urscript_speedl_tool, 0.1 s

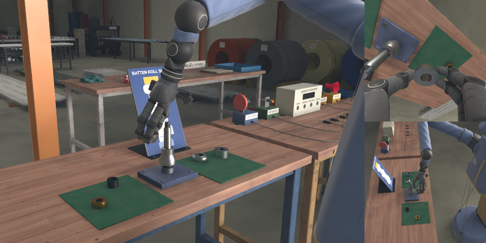R -94 316 1073, -34 94 8, -32 -3 -95, 48, tips 0 -35 176, 15 36 177, -15 35 177. Base. Camera 508, 0 25 97, 100 -1 0

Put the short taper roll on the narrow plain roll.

speedl(in_tool([-0.028, -0.193, -0.133, 0.01, 0.03, -0.08]), a=5)
rq_move(198)
set_thumb([0.000, 0.000, 0.000])
set_index([0.000, 0.000, 0.000])
set_middle([0.000, 0.000, 0.000])
set_base([0.000, 0.000, 0.00])
